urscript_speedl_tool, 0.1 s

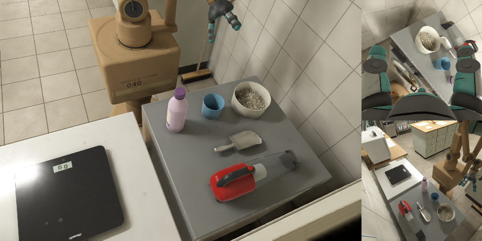R 260 621 874, 53 63 -57, -66 -11 -74, 133, tips 0 -80 120, 70 40 120, -70 40 120. Camera 858, 8 83 55, 100 -10 0

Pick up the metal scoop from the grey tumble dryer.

speedl(in_tool([-0.101, -0.014, 0.083, 0.00, 0.00, 0.00]), a=5)
rq_move(0)
set_thumb([0.000, 0.000, 0.000])
set_index([0.000, 0.000, 0.000])
set_middle([0.000, 0.000, 0.000])
